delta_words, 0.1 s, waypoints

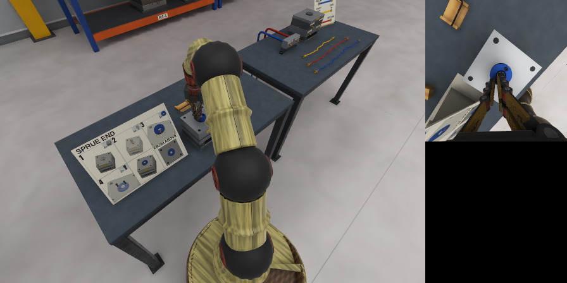R -77 743 748, 0 100 1, 99 0 -17, 5. Camera 909, 0 79 62, 100 0 0

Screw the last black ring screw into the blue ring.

R left 1 cw 1 close 5
